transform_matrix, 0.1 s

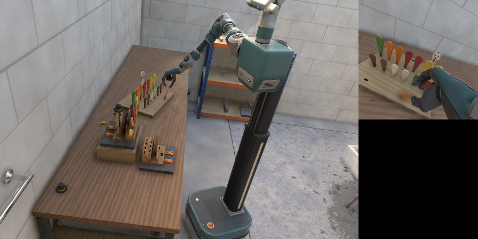R 277 -558 121, 20 18 -96, 74 -68 2, 26, tips 15 27 124, 23 67 125, 6 67 125, -10 40 66, -21 39 60. Base. Camera 907 1035 960, -36 -76 -54, -93 35 13
matrix: 0.647 0.737 0.196 0.277 0.715 -0.676 0.180 -0.558 0.265 0.023 -0.964 0.121; gripper: 0.026; thumb: 0.015 0.027 0.124; index: 0.023 0.067 0.125; middle: 0.006 0.067 0.125; ring: -0.010 0.040 0.066; little: -0.021 0.039 0.060
base: 0.000 0.000 0.000

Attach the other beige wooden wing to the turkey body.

matrix: 0.647 0.737 0.196 0.278 0.715 -0.676 0.180 -0.557 0.265 0.023 -0.964 0.122; middle: 0.006 0.068 0.125; little: -0.022 0.039 0.059
